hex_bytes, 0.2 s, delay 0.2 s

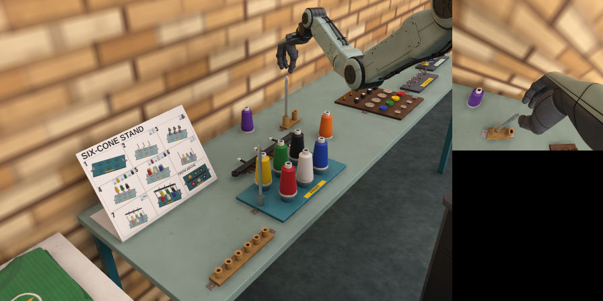R 215 563 1567, -4 100 8, -42 -9 91, 28, tips 19 33 148, 31 80 150, 8 80 150, -13 48 79. Base. Camera 1667, -3 52 86, 100 7 0

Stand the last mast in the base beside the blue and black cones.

7FA7FC830800800800C0F800800800800800800800800800800800800800800800
